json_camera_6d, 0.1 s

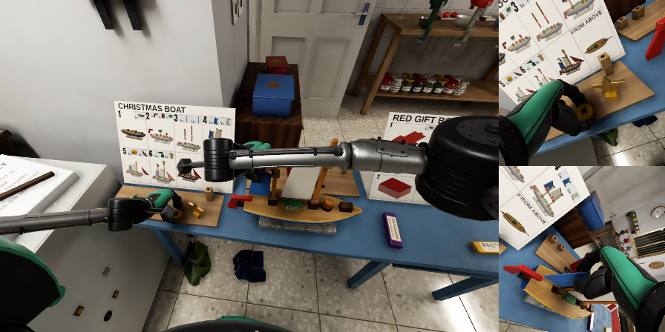R 26 20 556, 38 58 72, 16 -81 57, 19, tips 15 30 124, 23 64 125, 6 64 125, -10 40 65, -22 40 57. L -241 154 684, 14 65 75, -7 76 -64, 31, tips 15 -22 125, 24 -67 126, 6 -67 125, -10 -40 66, -21 -39 60. Base. Head 12 45. Camera 632, -1 -68 -73
{"right": {"position": [0.026, 0.020, 0.556], "rotation": [-0.911, 0.105, 0.399, 0.156, -0.808, 0.568], "gripper": 0.019, "thumb": [0.015, 0.030, 0.124], "index": [0.023, 0.064, 0.125], "middle": [0.006, 0.064, 0.125], "ring": [-0.010, 0.040, 0.065], "little": [-0.022, 0.040, 0.057]}, "left": {"position": [-0.241, 0.154, 0.684], "rotation": [0.987, -0.042, -0.152, -0.067, 0.763, -0.643], "gripper": 0.031, "thumb": [0.015, -0.022, 0.125], "index": [0.024, -0.067, 0.126], "middle": [0.006, -0.067, 0.125], "ring": [-0.010, -0.040, 0.066], "little": [-0.021, -0.039, 0.060]}, "base": [0.000, 0.000, 0.000], "head": [0.213, 0.787]}

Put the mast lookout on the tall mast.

{"right": {"position": [0.026, 0.019, 0.555], "rotation": [-0.911, 0.105, 0.399, 0.156, -0.808, 0.568], "gripper": 0.023, "thumb": [0.015, 0.027, 0.124], "index": [0.023, 0.067, 0.125], "middle": [0.006, 0.067, 0.125], "ring": [-0.010, 0.041, 0.066], "little": [-0.022, 0.040, 0.058]}, "left": {"position": [-0.241, 0.152, 0.683], "rotation": [0.987, -0.042, -0.152, -0.067, 0.763, -0.643], "gripper": 0.014, "thumb": [0.016, -0.034, 0.122], "index": [0.023, -0.063, 0.124], "middle": [0.006, -0.063, 0.123], "ring": [-0.010, -0.040, 0.063], "little": [-0.021, -0.039, 0.058]}, "base": [0.000, 0.000, -0.001], "head": [0.213, 0.787]}
